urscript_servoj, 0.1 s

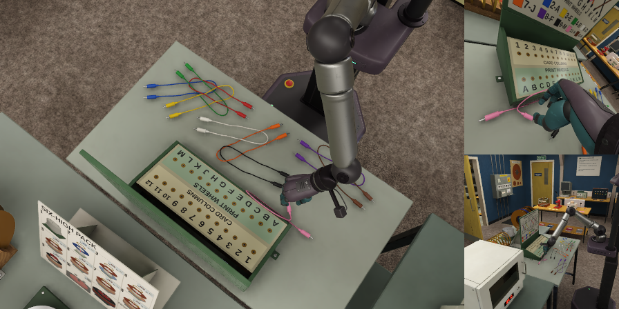R joints -12 59 28 90 95 -58 -42, 581 191 917, 7 4 -100, 69 -73 3, 10, tips 15 29 124, 15 65 125, 6 44 74, -10 40 66, -22 39 60. Torso joints 791. Base. Camera 908 222 2192, -25 -20 -95, -61 80 -1
servoj([-0.2034, 1.0310, 0.4930, 1.5749, 1.6541, -1.0134, -0.7347])
rq_move(227)
set_thumb([0.015, 0.029, 0.124])
set_index([0.015, 0.065, 0.125])
set_middle([0.006, 0.044, 0.074])
set_ring([-0.010, 0.040, 0.066])
set_little([-0.022, 0.039, 0.060])
set_torso([0.791])
set_base([0.000, 0.000, 0.0000])

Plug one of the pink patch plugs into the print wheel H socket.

servoj([-0.2098, 1.1418, 0.4536, 1.5410, 1.5699, -0.9410, -0.6991])
rq_move(226)
set_index([0.015, 0.066, 0.126])
set_ring([-0.010, 0.040, 0.065])
set_little([-0.021, 0.039, 0.059])
set_base([0.000, 0.000, -0.0001])
